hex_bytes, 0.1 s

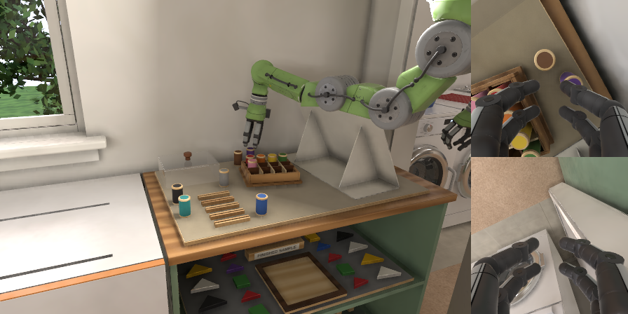R 871 413 1263, -13 96 26, -99 -14 1, 24, tips 18 -20 147, 18 20 147, -18 20 147, -18 -20 147. L 64 385 1186, -13 99 3, 22 0 97, 24, tips 19 20 147, 18 -20 147, -18 -20 147, -18 20 147. Base. Camera 494, 0 35 94, 100 -1 0

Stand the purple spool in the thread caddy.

800800800800800800D0680080080080080080080080080080080080081686C81F808804852CF3800800800800800800800800800800800800800800800
